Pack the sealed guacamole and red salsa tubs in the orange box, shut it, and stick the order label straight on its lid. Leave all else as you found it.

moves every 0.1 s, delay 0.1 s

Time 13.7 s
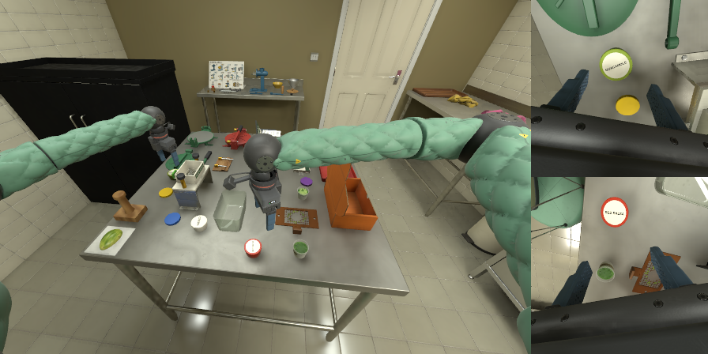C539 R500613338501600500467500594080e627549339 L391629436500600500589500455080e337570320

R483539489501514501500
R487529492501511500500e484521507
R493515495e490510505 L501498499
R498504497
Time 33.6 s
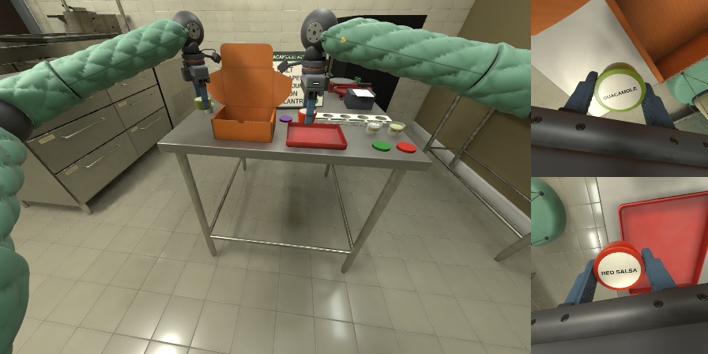C539 R536559396500600500506500600059e640526327 L448559426500600500548500412057e359537343

R508500525501505500500 L537501499500526500500e526501519
R504499513501503500500 L537501500500526499500e528502520
L536500499500526499500
R501498498500500500500 L530500498500522500500
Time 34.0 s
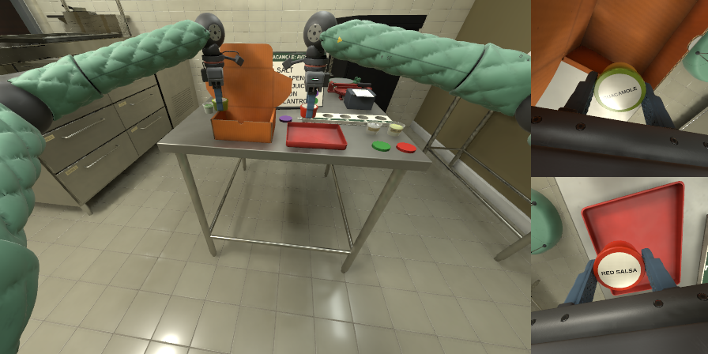C539 R540560407500600500514500599059e637526329 L464560426500600500511500401057e368535349

R501498498 L523499499500516500500
L513499499500509500500
hold
hold
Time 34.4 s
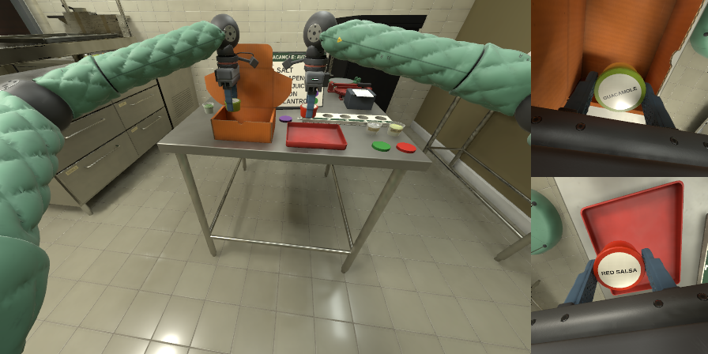C539 R539560407500600500515500599059e637526329 L473561426500600500486500401057e374535353

hold
L501498499
hold
L501499500
L501499500
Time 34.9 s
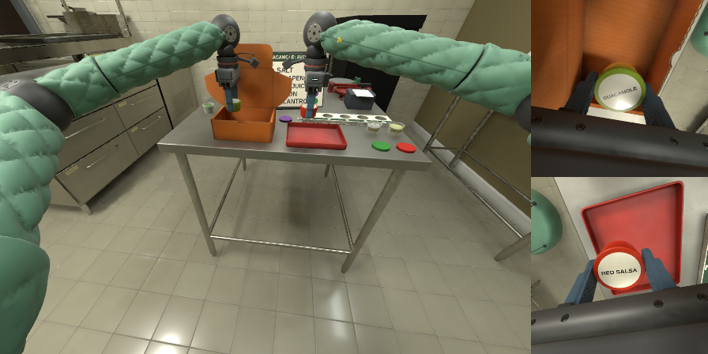C539 R539560407500600500514500599059e637526329 L473561426500600500486500401057e374535353

hold
hold
L501510498
L501524499
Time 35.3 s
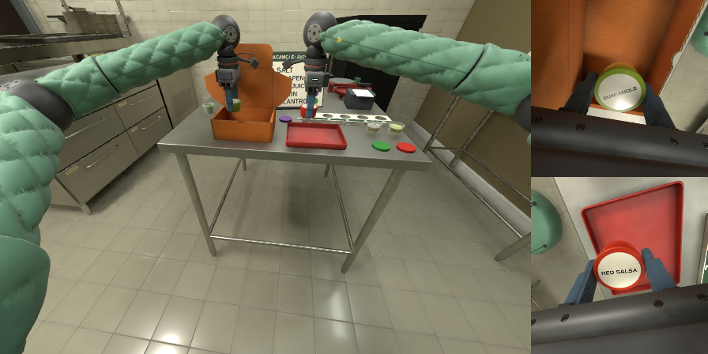C539 R539560407500600500514500599059e637526329 L474561426500600500486500401057e374536353

L500535499e501517503
L501535499
L501530498
L501521499
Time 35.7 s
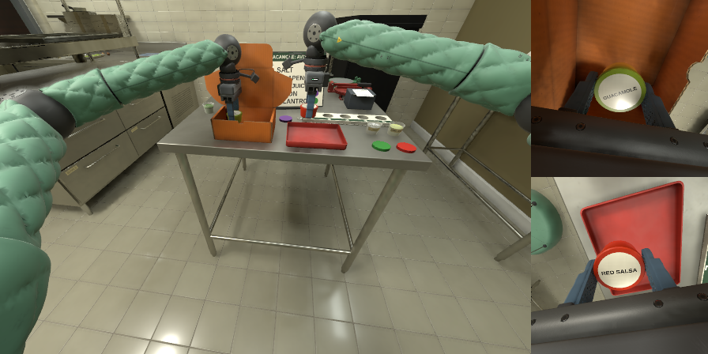C539 R539560407500600500514500599059e637526329 L474574426500600500486500401057e373541353

L500516499
L501514499
L501507499
hold
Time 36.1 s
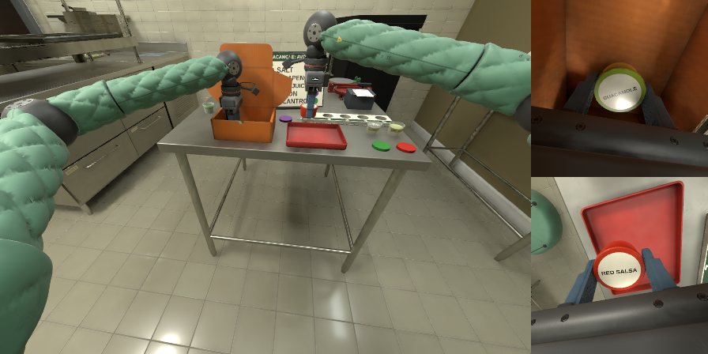C539 R539560407500600500514500599059e637526329 L474583426500600500486500401057e372545353

hold
L501500498500500500511
hold
hold
L500499499
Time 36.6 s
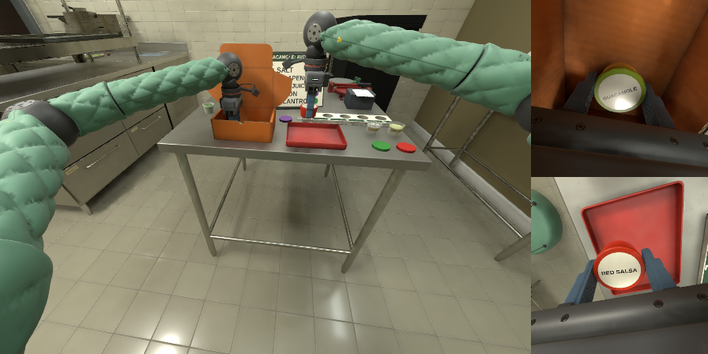C539 R539560407500600500514500599059e637526330 L474584426500600500486500401068e372546353

L500488499
L501472499e508489504
R492498501 L501456499e511482505
R478499506 L500447499e511479504
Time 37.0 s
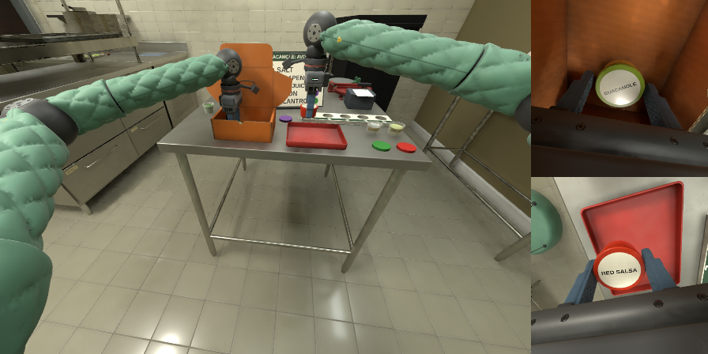C539 R539560407500600500514500599059e637526329 L474579426500600500486500401069e372544353

R464500511 L493448500500500497500e505484501
R455499515 L482451502499500492500e494491495
R451499515 L470460504498500487500e483500489
R449500515 L461467505498500482500
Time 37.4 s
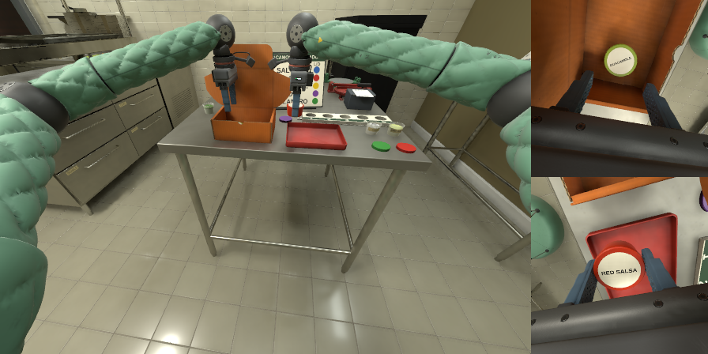C539 R526560412500600500514500599059e625525336 L470559427505600499486500401069e371536351

R451499515 L458472505498500480500
R452500515 L456472506498500480500
R458500513 L459473506497500480500e481513487
R467499510 L460473507497500479500e482512486
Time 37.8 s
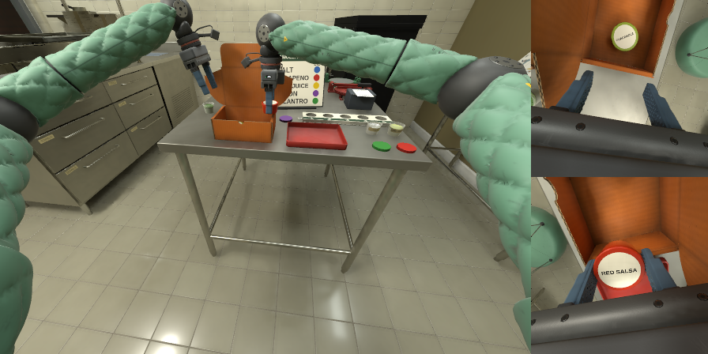C539 R505561419500600500514500599059e606524345 L453546430533594496486500401069e358540342

R478498506 L466475518498500482500
R491498502 L481482533499500488500
L503495540499500494500
L518509537
